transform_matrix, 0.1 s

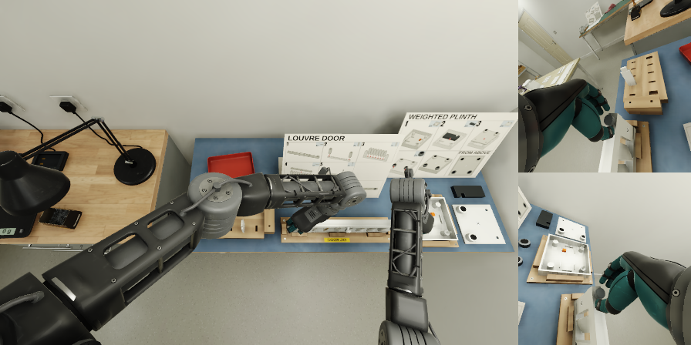R 481 -410 982, 0 0 -100, -26 -96 0, 32, tips 14 23 124, 24 70 125, 6 70 125, -10 40 66. L 390 -75 982, -1 -1 -100, 74 -67 0, 32, tips 15 -23 124, 24 -70 125, 6 -71 125, -10 -40 66. Base. Head 16 67. Camera 216 16 1733, 38 10 -92, 27 -96 0
right matrix: 0.964 -0.265 0.001 0.481 -0.265 -0.964 0.002 -0.410 0.001 -0.002 -1.000 0.982; gripper: 0.032; thumb: 0.014 0.023 0.124; index: 0.024 0.070 0.125; middle: 0.006 0.070 0.125; ring: -0.010 0.040 0.066
left matrix: 0.670 0.743 -0.010 0.390 0.743 -0.670 -0.006 -0.075 -0.011 -0.004 -1.000 0.982; gripper: 0.032; thumb: 0.015 -0.023 0.124; index: 0.024 -0.070 0.125; middle: 0.006 -0.071 0.125; ring: -0.010 -0.040 0.066
base: 0.000 0.000 0.000
head: 0.272 1.170

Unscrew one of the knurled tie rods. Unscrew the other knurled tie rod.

right matrix: 0.954 -0.301 0.002 0.481 -0.301 -0.954 0.002 -0.410 0.001 -0.002 -1.000 0.972; thumb: 0.015 0.022 0.124; index: 0.024 0.070 0.126; middle: 0.006 0.071 0.125; ring: -0.010 0.040 0.065
left matrix: 0.697 0.717 -0.004 0.389 0.717 -0.697 -0.004 -0.075 -0.005 0.000 -1.000 0.971; index: 0.024 -0.071 0.125; ring: -0.010 -0.041 0.065
